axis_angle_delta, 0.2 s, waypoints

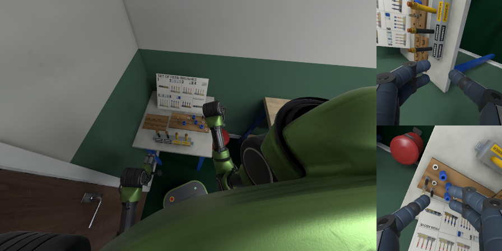R 445 -331 239, 25 0 -97, -7 100 -2, 26, tips 0 -22 145, 12 21 146, -12 21 147. L 352 98 192, 67 -33 -66, -60 28 -75, 26, tips 0 22 145, 12 -21 147, -12 -21 147. Base. Head -22 60. Camera 97 -16 924, 46 -20 -86, -38 -92 1

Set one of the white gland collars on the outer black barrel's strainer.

right position: -0.2 -0.6 -0.1; rotation: 0.86 -0.51 -0.08 0.3; gripper: 2.6; thumb: 0.0 0.0 0.0; index: 0.0 0.0 0.0; middle: 0.0 0.0 0.0
left position: -0.2 -0.6 0.1; rotation: 0.96 -0.28 0.03 0.3; gripper: 2.6; thumb: 0.0 0.0 0.0; index: 0.0 0.0 0.0; middle: 0.0 0.0 0.0
base: 0.0 -0.1 0.0
head: 0.1 -0.1
